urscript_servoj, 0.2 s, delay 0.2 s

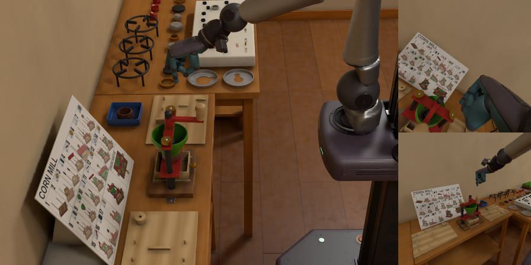R joints -7 4 -17 111 -140 -19 138, 558 -20 322, 25 7 -97, 97 2 25, 0, tips 21 45 81, 17 48 125, 6 43 75, -10 40 66, -22 38 60. Torso joints 675. Base. Camera 390 1398 1279, 6 -78 -63, -100 -4 -5
servoj([-0.1306, 0.0646, -0.2956, 1.9384, -2.4417, -0.3246, 2.4059])
rq_move(255)
set_thumb([0.021, 0.045, 0.081])
set_index([0.017, 0.048, 0.125])
set_middle([0.006, 0.043, 0.075])
set_ring([-0.010, 0.040, 0.066])
set_little([-0.022, 0.038, 0.060])
set_torso([0.675])
set_base([0.000, 0.000, 0.0000])

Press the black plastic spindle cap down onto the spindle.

servoj([0.0316, 0.0876, -0.4272, 1.8044, -2.5159, -0.7489, 2.2072])
set_thumb([0.022, 0.045, 0.081])
set_middle([0.007, 0.043, 0.075])
set_ring([-0.010, 0.040, 0.067])
set_base([0.000, 0.000, -0.0001])
